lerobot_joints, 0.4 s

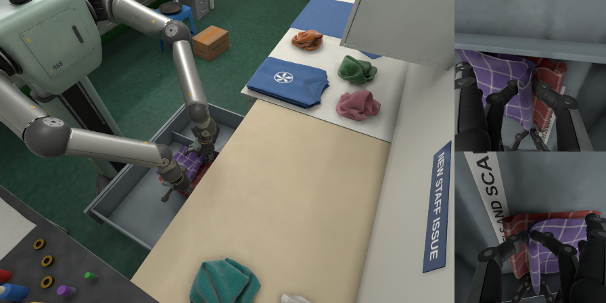R joints 83 11 -127 64 -46 22 -32, 570 -79 677, -12 19 -97, -99 -5 12, 1, tips 0 -11 144, 23 86 142, 0 7 145, -23 84 142. L joints 83 5 -127 58 -55 22 -32, 566 80 682, -16 -5 -99, 99 -3 -16, 0, tips 0 9 146, 23 -90 139, 0 -9 148, -23 -84 142. Torso joints 691. Base. Camera 1000 -386 1592, -32 49 -81, 87 49 -4
{"right_j1.pos": 83.4, "right_j2.pos": 11.4, "right_j3.pos": -127.4, "right_j4.pos": 64.0, "right_j5.pos": -45.6, "right_j6.pos": 21.6, "right_j7.pos": -32.1, "right_grip.pos": 1, "right_thumb_x.pos": 0.0, "right_thumb_y.pos": -11.2, "right_thumb_z.pos": 143.9, "right_index_x.pos": 23.0, "right_index_y.pos": 85.6, "right_index_z.pos": 141.5, "right_middle_x.pos": 0.0, "right_middle_y.pos": 7.2, "right_middle_z.pos": 144.8, "right_ring_x.pos": -23.0, "right_ring_y.pos": 84.0, "right_ring_z.pos": 141.8, "left_j1.pos": 83.2, "left_j2.pos": 5.2, "left_j3.pos": -127.2, "left_j4.pos": 58.3, "left_j5.pos": -55.4, "left_j6.pos": 21.9, "left_j7.pos": -32.5, "left_grip.pos": 0, "left_thumb_x.pos": 0.0, "left_thumb_y.pos": 8.7, "left_thumb_z.pos": 145.8, "left_index_x.pos": 23.0, "left_index_y.pos": -89.8, "left_index_z.pos": 139.5, "left_middle_x.pos": 0.0, "left_middle_y.pos": -8.6, "left_middle_z.pos": 147.9, "left_ring_x.pos": -23.0, "left_ring_y.pos": -84.3, "left_ring_z.pos": 142.1, "t1.pos": 691.1, "forward.pos": 0.0, "left.pos": 0.0, "turn_left.pos": 0.0}

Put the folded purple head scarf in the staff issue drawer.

{"right_j1.pos": 83.6, "right_j2.pos": 11.4, "right_j3.pos": -127.4, "right_j4.pos": 63.8, "right_j5.pos": -45.8, "right_j6.pos": 21.9, "right_j7.pos": -32.2, "right_grip.pos": 14, "right_thumb_x.pos": 0.0, "right_thumb_y.pos": -19.5, "right_thumb_z.pos": 145.4, "right_index_x.pos": 23.0, "right_index_y.pos": 103.9, "right_index_z.pos": 128.0, "right_middle_x.pos": 0.0, "right_middle_y.pos": 17.8, "right_middle_z.pos": 147.1, "right_ring_x.pos": -23.0, "right_ring_y.pos": 102.9, "right_ring_z.pos": 129.1, "left_j1.pos": 83.3, "left_j2.pos": 4.8, "left_j3.pos": -127.5, "left_j4.pos": 57.2, "left_j5.pos": -55.5, "left_j6.pos": 22.7, "left_j7.pos": -33.0, "left_grip.pos": 4, "left_thumb_x.pos": 0.0, "left_thumb_y.pos": 13.9, "left_thumb_z.pos": 144.3, "left_index_x.pos": 23.0, "left_index_y.pos": -101.1, "left_index_z.pos": 130.6, "left_middle_x.pos": 0.0, "left_middle_y.pos": -11.9, "left_middle_z.pos": 146.1, "left_ring_x.pos": -23.0, "left_ring_y.pos": -102.3, "left_ring_z.pos": 129.6, "t1.pos": 691.1, "forward.pos": 0.1, "left.pos": 0.0, "turn_left.pos": 0.0}
